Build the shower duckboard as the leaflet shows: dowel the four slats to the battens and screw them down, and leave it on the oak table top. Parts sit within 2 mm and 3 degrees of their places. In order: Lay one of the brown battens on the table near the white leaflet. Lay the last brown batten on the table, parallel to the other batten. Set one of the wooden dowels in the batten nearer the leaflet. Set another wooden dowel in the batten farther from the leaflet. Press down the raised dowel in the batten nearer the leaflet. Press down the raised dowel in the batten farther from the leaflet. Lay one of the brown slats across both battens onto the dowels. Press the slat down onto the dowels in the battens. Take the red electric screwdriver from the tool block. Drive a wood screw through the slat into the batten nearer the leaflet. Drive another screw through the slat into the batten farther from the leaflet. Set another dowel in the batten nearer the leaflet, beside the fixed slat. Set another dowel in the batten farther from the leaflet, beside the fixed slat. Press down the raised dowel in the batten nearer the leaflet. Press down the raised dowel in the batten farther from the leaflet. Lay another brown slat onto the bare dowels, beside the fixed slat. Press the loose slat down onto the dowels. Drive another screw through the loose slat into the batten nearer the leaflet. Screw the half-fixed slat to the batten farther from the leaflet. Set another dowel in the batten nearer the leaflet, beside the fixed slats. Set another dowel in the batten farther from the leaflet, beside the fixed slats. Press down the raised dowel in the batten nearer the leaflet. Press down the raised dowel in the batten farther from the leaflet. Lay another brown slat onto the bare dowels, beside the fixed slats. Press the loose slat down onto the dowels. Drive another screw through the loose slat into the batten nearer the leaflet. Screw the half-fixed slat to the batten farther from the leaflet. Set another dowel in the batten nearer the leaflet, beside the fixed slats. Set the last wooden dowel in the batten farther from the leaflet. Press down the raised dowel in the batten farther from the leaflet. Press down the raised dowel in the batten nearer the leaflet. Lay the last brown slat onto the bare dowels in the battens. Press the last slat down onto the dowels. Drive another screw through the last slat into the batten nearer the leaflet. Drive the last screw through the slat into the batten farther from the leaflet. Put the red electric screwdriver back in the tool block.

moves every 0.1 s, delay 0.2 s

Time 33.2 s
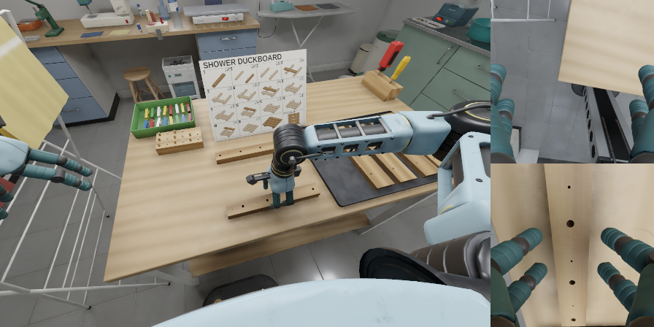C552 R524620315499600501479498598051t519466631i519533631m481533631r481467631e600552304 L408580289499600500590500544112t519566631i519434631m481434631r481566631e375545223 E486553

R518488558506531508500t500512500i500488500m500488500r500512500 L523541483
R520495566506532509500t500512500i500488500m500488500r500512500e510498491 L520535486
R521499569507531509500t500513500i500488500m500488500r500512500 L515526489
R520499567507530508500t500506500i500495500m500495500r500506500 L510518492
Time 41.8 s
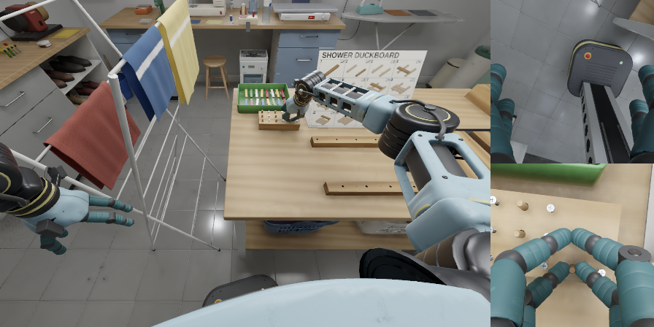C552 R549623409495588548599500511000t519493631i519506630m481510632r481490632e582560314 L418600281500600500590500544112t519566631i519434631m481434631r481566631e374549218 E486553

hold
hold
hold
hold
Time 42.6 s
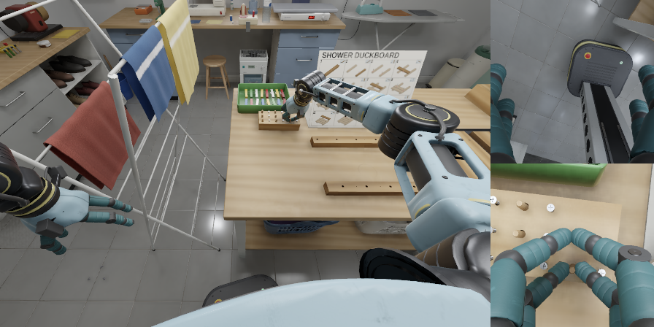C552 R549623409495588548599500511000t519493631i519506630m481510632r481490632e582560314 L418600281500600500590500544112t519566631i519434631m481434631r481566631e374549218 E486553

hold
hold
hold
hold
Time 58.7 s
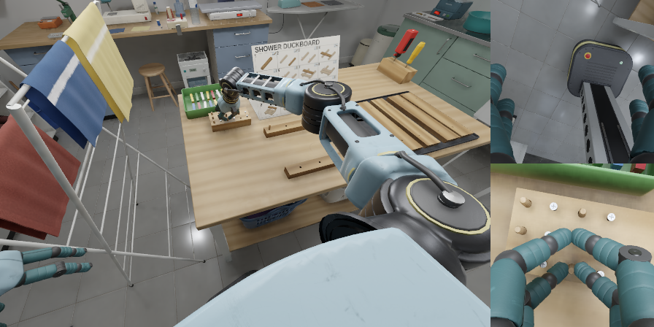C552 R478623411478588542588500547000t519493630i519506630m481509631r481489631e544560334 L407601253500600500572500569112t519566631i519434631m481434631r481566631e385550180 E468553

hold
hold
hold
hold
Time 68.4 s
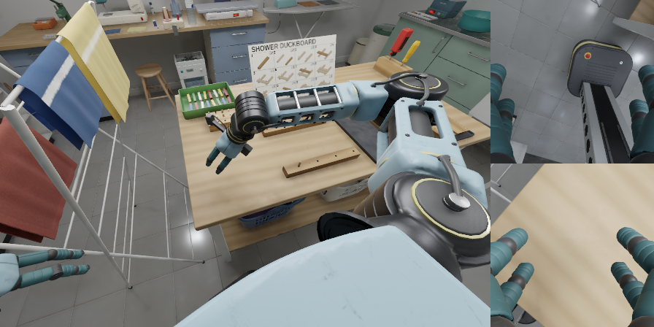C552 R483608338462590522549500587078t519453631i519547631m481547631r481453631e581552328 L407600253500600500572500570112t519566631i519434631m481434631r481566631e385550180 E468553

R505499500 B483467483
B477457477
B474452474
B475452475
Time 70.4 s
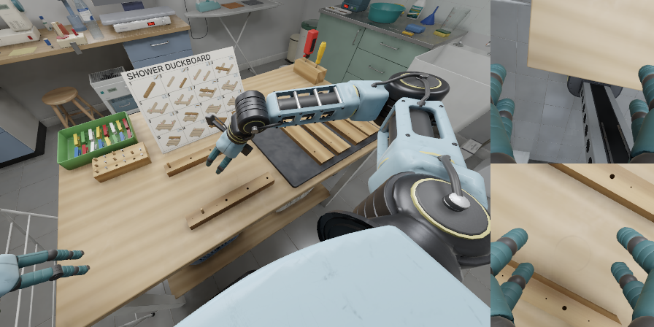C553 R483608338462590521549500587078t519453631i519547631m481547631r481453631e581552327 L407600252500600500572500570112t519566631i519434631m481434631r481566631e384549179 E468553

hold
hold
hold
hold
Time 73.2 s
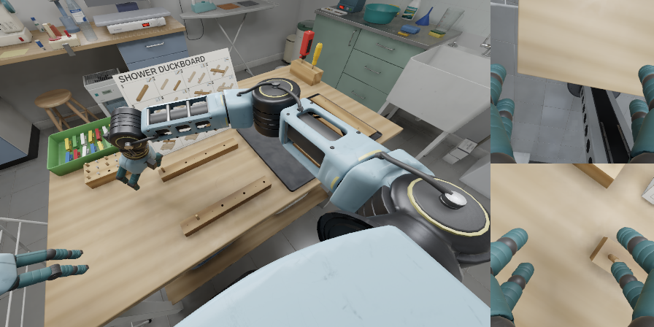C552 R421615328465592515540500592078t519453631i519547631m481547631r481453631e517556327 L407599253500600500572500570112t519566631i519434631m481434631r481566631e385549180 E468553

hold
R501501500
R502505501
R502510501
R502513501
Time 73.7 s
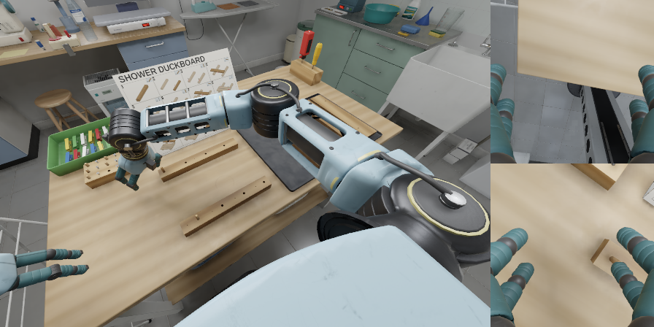C552 R420615328464592515540500592078t519453631i519547631m481547631r481453631e516556327 L407599253500600500572500570112t519566631i519434631m481434631r481566631e385549180 E468553

R501512501
R501511500
R500512500
R500514501500499500500
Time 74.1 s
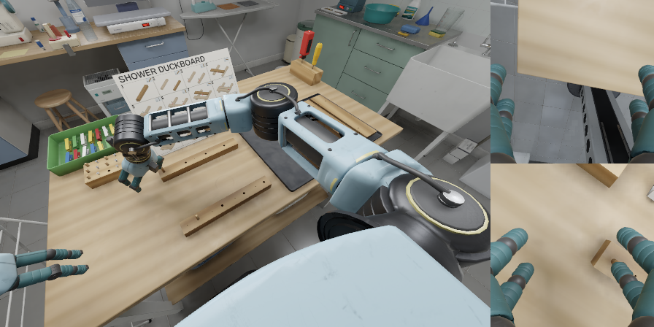C552 R420619329464592516540500592078t519453631i519547631m481547631r481453631e516558327 L407599253500600500572500570112t519566631i519434631m481434631r481566631e385549180 E468553

R500516502
R500518502
R500519502498500501500m500499501
R500521503
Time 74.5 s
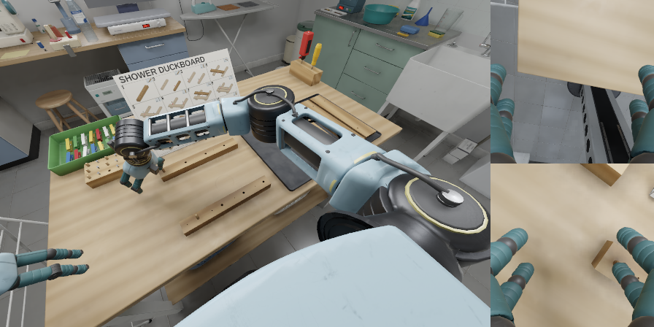C552 R420621329465592517539498592078t519453631i519547631m481548630r481453631e514559327 L407599253500600500572500570112t519566631i519434631m481434631r481566631e384549181 E468553

R500522503m500498502
R500520504
Rm500497503
Rm500496504
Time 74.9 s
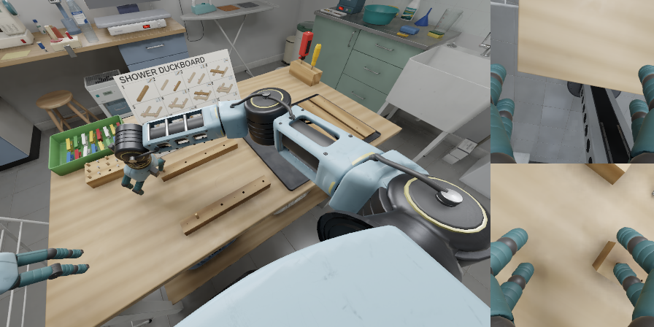C552 R419624330466592520540495592078t519453631i519547631m481549629r481453631e512560327 L407599254500600501572500570112t519566631i519434631m481434631r481566631e384550182 E468553

hold
Rm500495505
R500516504m500495504
R500509504
R500501503m500494504
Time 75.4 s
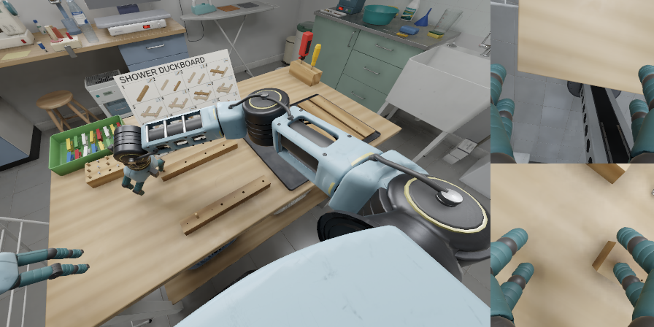C552 R419624330467592521540493592078t519453631i519547631m481549631r481453631e512560327 L407599254500600501572500570112t519566631i519434631m481434631r481566631e384550182 E468553

R501493503m500494503
R500486501
R501483499
R502483496m500501499
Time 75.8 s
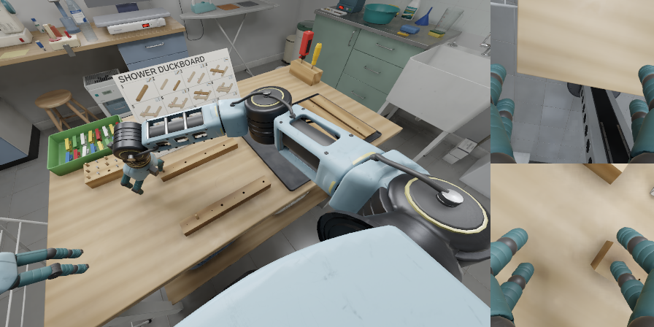C552 R420621329466592517540498592078t519453631i519547631m481544633r481453631e514559326 L407599253500600500572500570112t519566631i519434631m481434631r481566631e385549180 E468553

R503489496m500503498
R502494498
Rm500502498
hold
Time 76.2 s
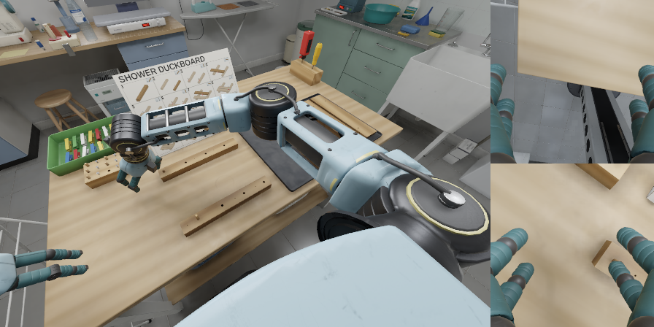C552 R420617328464592516539499592078t519453631i519547631m481546632r481453631e516557327 L407599253500600500572500570112t519566631i519434631m481434631r481566631e385549180 E468553

hold
Rm500501500
hold
hold
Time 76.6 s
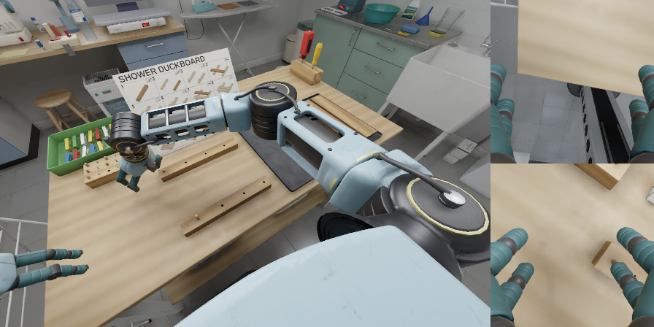C552 R420617328464592516539500592078t519453631i519547631m481547631r481453631e516557327 L407599253500600500572500570112t519566631i519434631m481434631r481566631e385549180 E468553

R503500500
hold
hold
hold
hold
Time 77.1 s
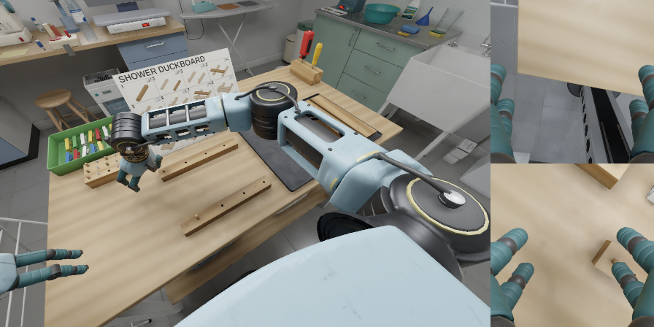C552 R420617328464592516539500592078t519453631i519547631m481547631r481453631e516557327 L407599253500600500572500570112t519566631i519434631m481434631r481566631e385549180 E468553

R510498489
R519497476
R531496461
R538496451
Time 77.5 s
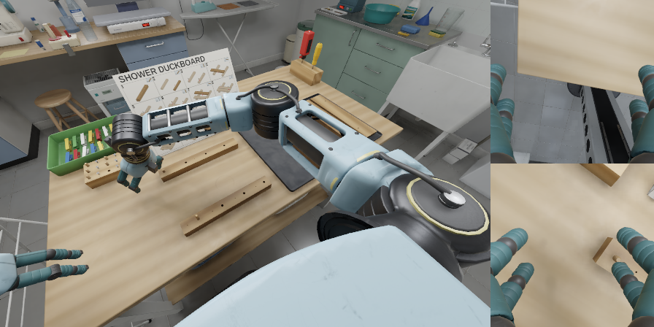C552 R423617325464592516539500592078t519453631i519547631m481547631r481453631e518557328 L407599253500600500572500570112t519566631i519434631m481434631r481566631e385549180 E468553

R544496445
R546496443
R547497444
R547499447
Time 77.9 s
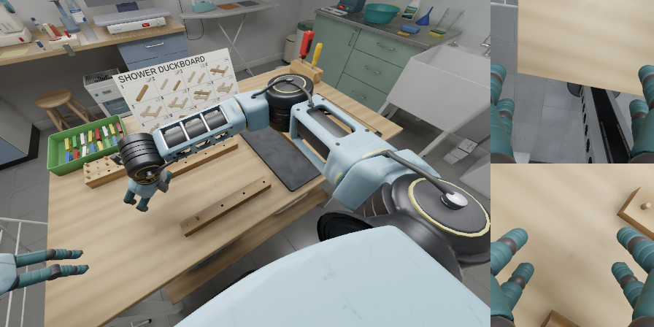C552 R437615307463592516539500592078t519453631i519547631m481547631r481453631e525555331 L407599253500600500572500570112t519566631i519434631m481434631r481566631e385549180 E468553

R545500455
R541500464
R532500475
R523500482
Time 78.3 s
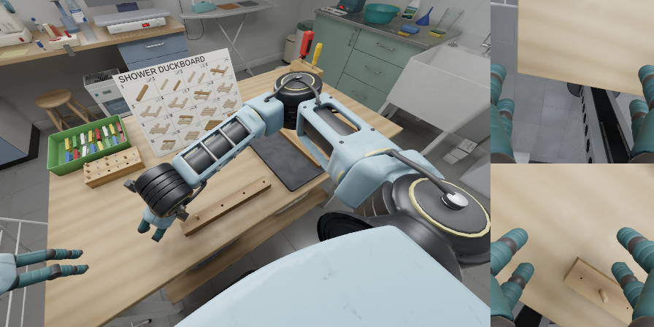C552 R452615291463592516539500592078t519453631i519547631m481547631r481453631e529555333 L407599253500600500572500570112t519566631i519434631m481434631r481566631e385549180 E468553

R513500490499500499500
hold
hold
hold
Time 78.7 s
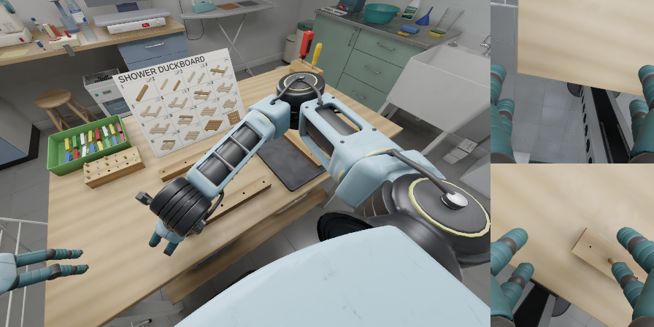C552 R457615287464592515539500592078t519453631i519547631m481547631r481453631e530555333 L407599253500600500572500570112t519566631i519434631m481434631r481566631e385549180 E468553

R502506499
R503511499
R502514499500499500500
R501513500
R501511500
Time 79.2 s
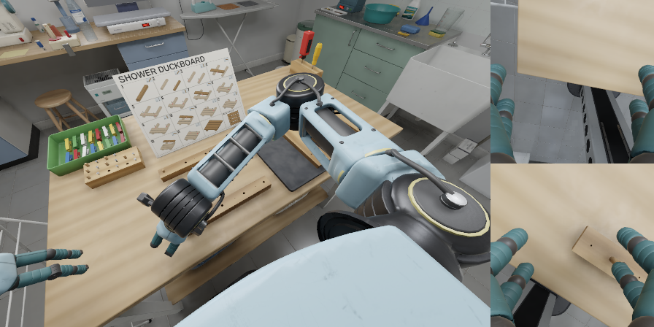C552 R458617286464592515539500592078t519453631i519547631m481547631r481453631e530557333 L407599253500600500572500570112t519566631i519434631m481434631r481566631e385549180 E468553

R501511500
R500513500
R500514501
R500516501m500499501
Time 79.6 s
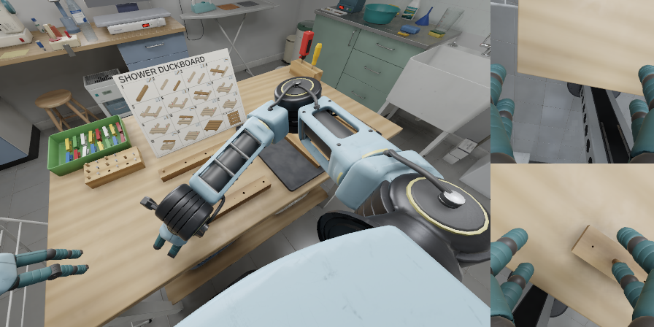C552 R458620287465592516539499592078t519453631i519547631m481548631r481453631e529558333 L407599253500600500572500570112t519566631i519434631m481434631r481566631e385549181 E468553

R500517502
R500519502m500498502
R500519503m500497503
R500518503
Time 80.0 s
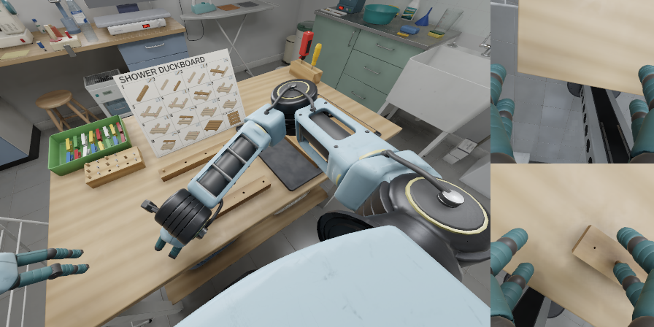C552 R457622287465592518539497592078t519453631i519547631m481549630r481453631e527559333 L407600254500600500572500570112t519566631i519434631m481434631r481566631e384550181 E468553

Rm500496503
hold
Rm500495504
hold
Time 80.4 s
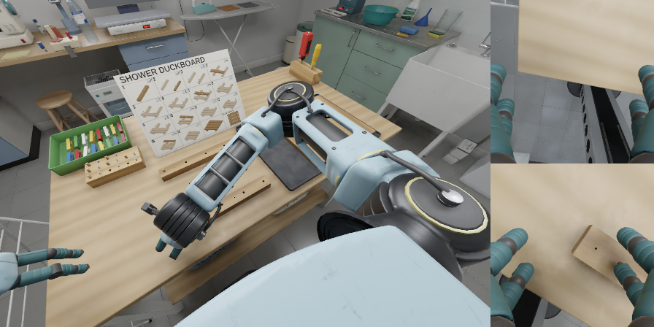C552 R457624287467592520539494592078t519453631i519547631m481549629r481453631e526560333 L407600254500600501572500570112t519566631i519434631m481434631r481566631e384550182 E468553

R500513503m500494505
R500506503m500494504
R501499502
R501492501m500493503
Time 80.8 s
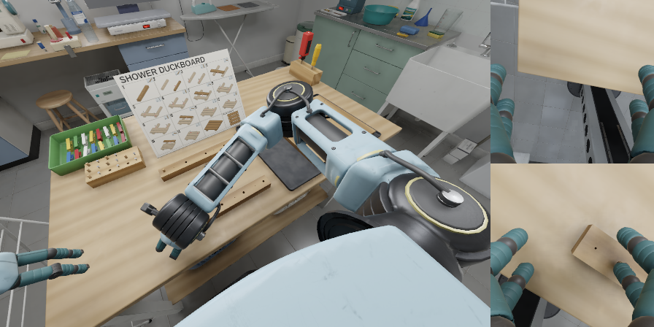C552 R457624287467592520539494592078t519453631i519547631m481549631r481453631e526559333 L407599254500600501572500570112t519566631i519434631m481434631r481566631e384550182 E468553

R501486500
R501483498
R501484497m500502499
R502490497m500504498
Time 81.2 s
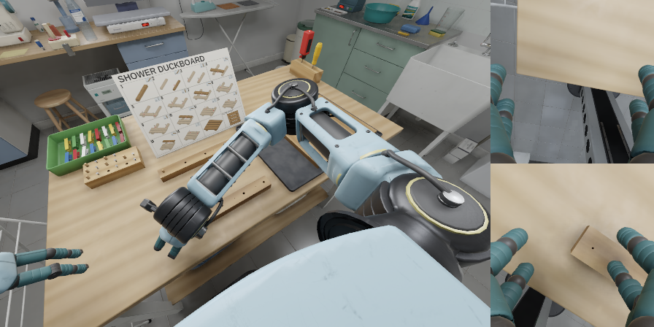C552 R457620286465592516539499592078t519453631i519547631m481542634r481453631e529558332 L407599253500600500572500570112t519566631i519434631m481434631r481566631e385549180 E468553

hold
R501499500m500503498
hold
hold
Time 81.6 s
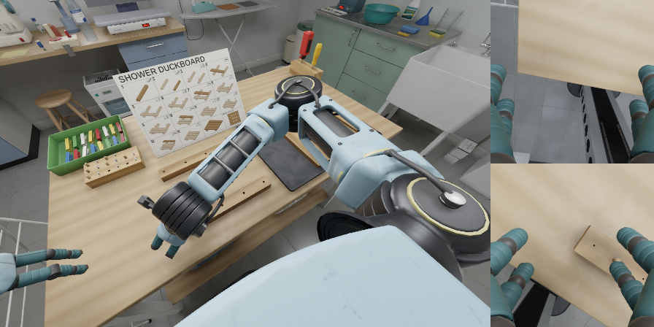C552 R458617286464592515539500592078t519453631i519547631m481546632r481453631e529557333 L407599253500600500572500570112t519566631i519434631m481434631r481566631e385549180 E468553

hold
hold
R509497506500494497500
R517495513500486494500
R526492521501477490500
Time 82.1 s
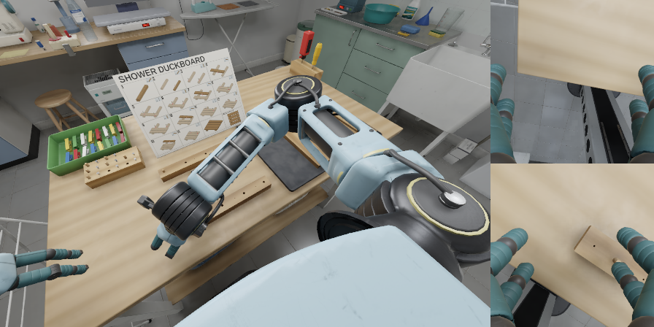C552 R458617286464592515538500592078t519453631i519547631m481547631r481453631e529557333 L407599253500600500572500570112t519566631i519434631m481434631r481566631e385549180 E468553

R533492527501471487500t500506500i500495500m500494500r500505500
R537493530501467485500t500512500i500489500m500488500r500511500
R539496532501465485500t500512500i500489500m500488500r500511500
R539498532501465485500t500505500i500489500m500490500r500511500e538486500
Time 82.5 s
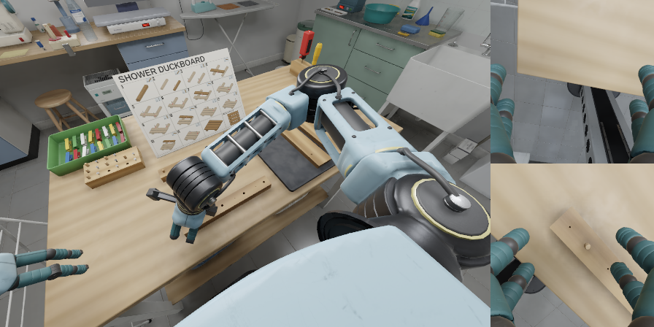C552 R468615295475597506506495600068t519459631i519543631m481542631r481457631e544551335 L407599253500600500572500570112t519566631i519434631m481434631r481566631e385549180 E468553

R539499531501466485500t500504500i500495500m500495500r500505500e532490498
R535499528501470486500t500501500i500499500m500499500r500501500e522492497
R530500523501474487500t500503500i500499500m500499500r500501500
R522500517501481490500t500501500
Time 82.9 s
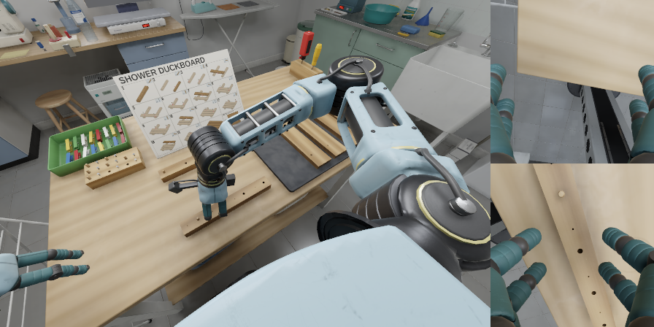C552 R482615305490600500464497593052t519466631i519534631m481534631r481466632e556548335 L407600253500600500572500570112t519566631i519434631m481434631r481566631e385550180 E468553

R515500512500487493500t500501500i500498500m500498500r500503500
R509500506500493496500r500502500
Rm500499500
hold
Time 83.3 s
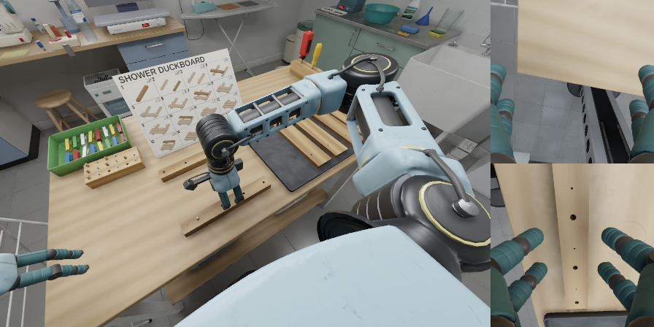C552 R488615310500600499447500585050t519467631i519533631m481533631r481468632e560547335 L407600253500600500572500570112t519566631i519434631m481434631r481566631e385549180 E468553

hold
R501500500
R501502500
R501510500501499500500
R501519500
R501525500
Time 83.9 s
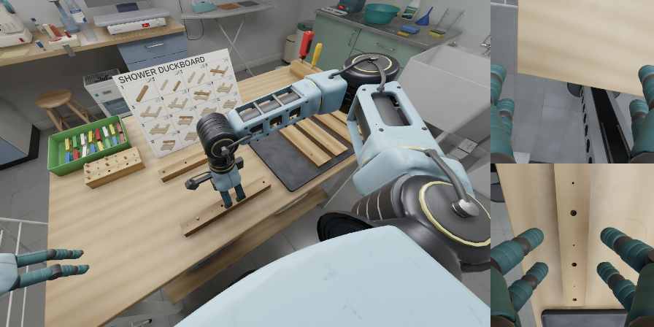C552 R488615311500600500447501585049t519467631i519533631m481532631r481468632e559548335 L407600253500600500572500570112t519566631i519434631m481434631r481566631e385549180 E468553

R500527500
R501525500
R501522500
R501519500
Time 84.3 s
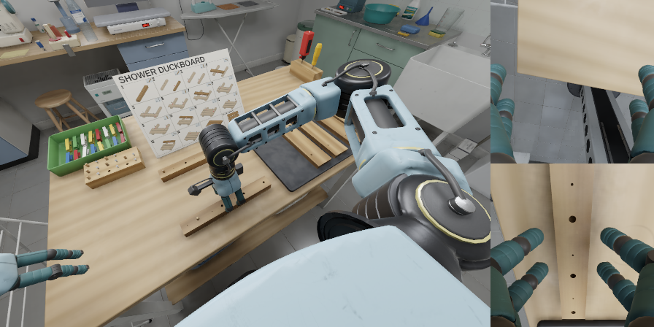C552 R488624311501600500446500584049t519467631i519533631m481532631r481468632e558552335 L407600253500600500572500570112t519566631i519434631m481434631r481566631e385549180 E468553

R501515499
R501510499
hold
hold
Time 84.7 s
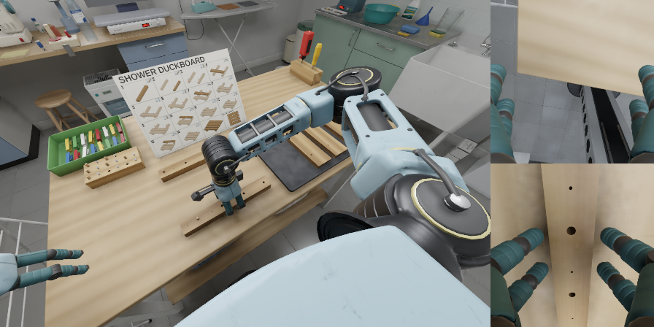C552 R488630311501600500446500584049t519467631i519533631m481532631r481468632e557555335 L407600253500600500572500570112t519566631i519434631m481434631r481566631e385549180 E468553

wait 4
R500500500
hold
hold
hold
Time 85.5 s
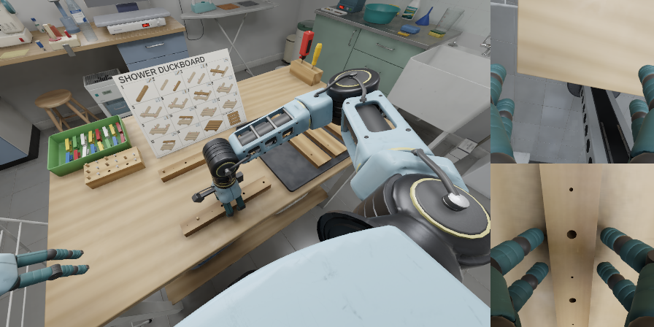C552 R488631311500600500446500584049t519467631i519533631m481532631r481468632e557555335 L407600253500600500572500570112t519566631i519434631m481434631r481566631e385549180 E468553

Rt500505500i500495500m500495500r500506500
hold
Rt500505500i500494500m500495500r500506500
Rt500505500i500494500m500495500r500503500
Rt500506500i500494500m500495500r500501500
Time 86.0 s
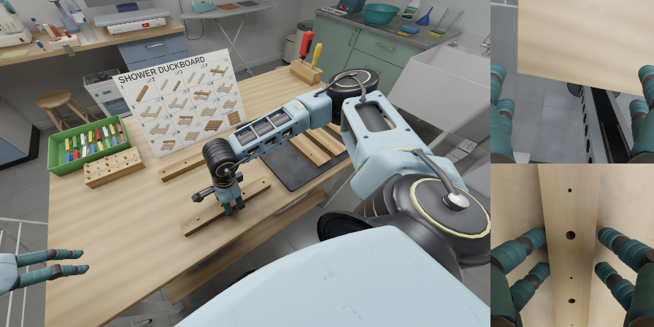C552 R488631311500600500446500584041t519471631i519529632m481529631r481472632e557555335 L407600253500600500572500570112t519566631i519434631m481434631r481566631e385549180 E468553

Rt500501499i500498499m500499499r500503499
Rt500513496i500480493m500481494r500521493
Rt500524490i500464483m500465484r500537483
Rt500532485i500454473m500455474r500546473
hold
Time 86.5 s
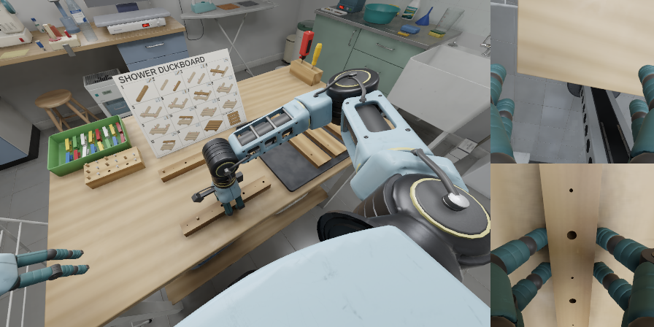C552 R488631311500600500446500584035t519474631i519526631m481526631r481474631e557555335 L407600253500600500572500570112t519566631i519434631m481434631r481566631e385549180 E468553

Rt500530487r500544474
Rt500529487
hold
hold
Rt500516495i500474491m500475491r500525491
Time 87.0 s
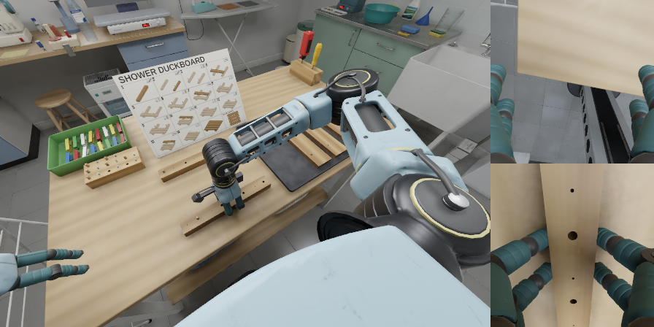C552 R488631311500600500446500584033t519476630i519525631m481525631r481476631e557555335 L407600253500600500572500570112t519566631i519434631m481434631r481566631e385549180 E468553

Rt500501500i500501500m500501500r500501500
Rt500498500i500502500m500502500r500498500
Rt500496500i500504500m500504500r500496500
Rt500493500i500506500m500506500r500492500
Rt500493501i500506500m500506500r500492500
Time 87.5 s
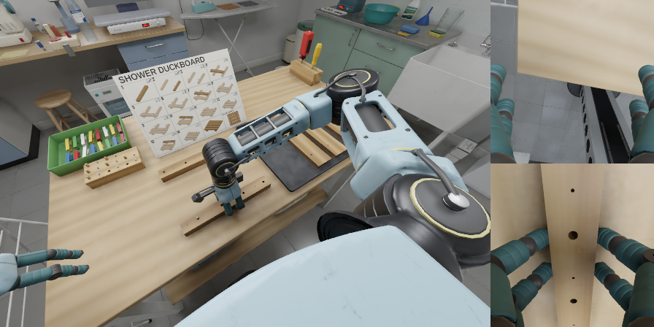C552 R488631311500600500446500584039t519473630i519528631m481528631r481473631e557555335 L407600253500600500572500570112t519566631i519434631m481434631r481566631e385549180 E468553

Ri500504500m500504500r500495500
Rt500498500
hold
hold
R501487500
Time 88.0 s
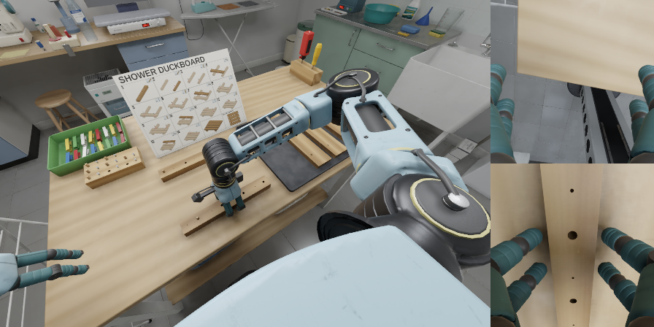C552 R488631311500600500446500584051t519466631i519533631m481534631r481466631e557555335 L407600253500600500572500570112t519566631i519434631m481434631r481566631e385549180 E468553

R503475502500501500500t500494500i500506500m500506500r500494500
R512470511500507500500t500487500i500514500m500513500r500487500e519485498
R522473522500515500500e532485494 Le501497501
R535477537500523500500
